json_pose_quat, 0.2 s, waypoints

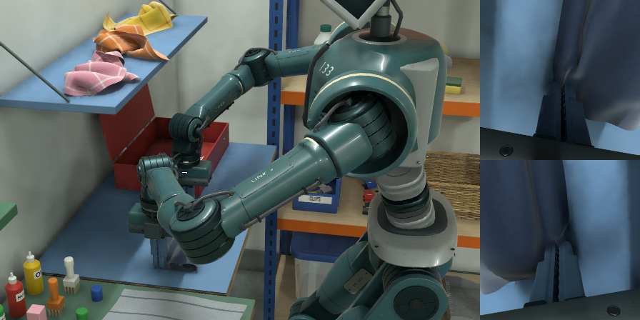R 443 -94 14, 1 0 -100, 100 2 1, 2. L 444 136 14, 1 1 -100, -100 0 -1, 2. Base. Camera 58 1268 799, 17 -89 -42, -98 -19 0
{"right": {"position": [0.443, -0.094, 0.014], "rotation": [0.000, 0.702, 0.712, 0.004], "gripper": 0.002}, "left": {"position": [0.444, 0.136, 0.014], "rotation": [0.007, -0.707, 0.707, -0.001], "gripper": 0.002}, "base": [0.000, 0.000, 0.000]}

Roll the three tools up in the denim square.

{"right": {"position": [0.443, -0.095, 0.019], "rotation": [0.002, 0.703, 0.712, 0.003], "gripper": 0.004}, "left": {"position": [0.444, 0.137, 0.019], "gripper": 0.003}}
